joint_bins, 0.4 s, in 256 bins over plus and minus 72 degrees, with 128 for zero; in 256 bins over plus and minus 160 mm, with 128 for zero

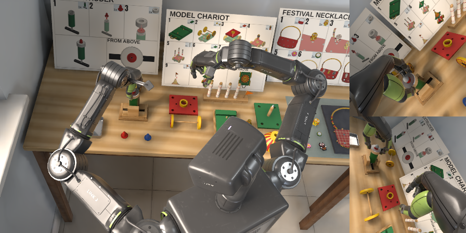R joints 113 53 -75 112 -91 89 -134, 445 -183 204, 0 1 -100, 97 26 0, 20, tips 15 22 124, 15 71 125, 6 43 74, -10 40 66, -21 39 60. L joints 88 22 -60 84 77 -83 12, 546 21 128, 0 0 -100, -69 73 0, 31, tips 15 -25 124, 24 -71 125, 5 -71 125, -10 -40 60, -21 -39 55. Torso joints 223. Base. Camera -202 369 1132, 48 -35 -81, -49 -87 9

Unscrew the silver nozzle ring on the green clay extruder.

128 128 128 128 128 128 128 53 128 128 128 128 128 128 128 128 128 128 128 128 128 128 128 135 119 117 136 97 101 208 44 126 136 131 128 124 129 128 124 130 128 127 127 128 127 126 128 128 128 128
